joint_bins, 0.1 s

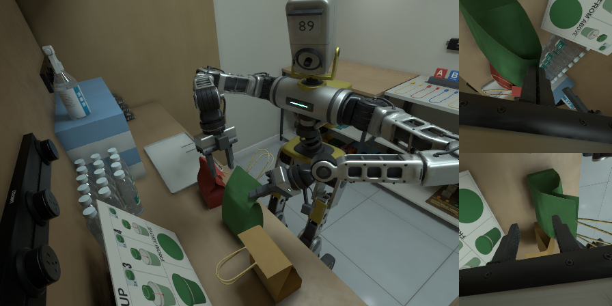R joints 110 11 -94 68 -68 87 -24, 503 12 1138, 4 18 -98, -99 14 -2, 50. L joints 101 64 -106 124 -106 25 -45, 473 111 1075, 54 -66 -52, 63 -9 77, 2. Torso joints 446. Base. Camera 818 458 1574, -50 -64 -57, -74 66 -9

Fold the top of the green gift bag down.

128 127 128 126 128 129 127 115 128 128 128 128 128 128 128 0 128 128 128 128
